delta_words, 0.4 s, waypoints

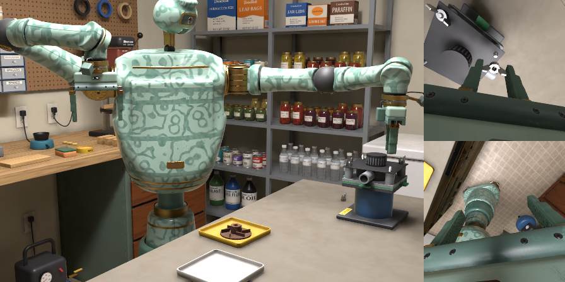R -314 161 1287, 0 100 0, -98 0 -22, 110. L 507 258 1317, -1 100 1, -20 1 -98, 39. Base. Camera 493, 0 18 98, 100 0 0

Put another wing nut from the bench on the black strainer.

R away 1 L right 1 down 14 near 2 tipaway 0 close 5 B500500500
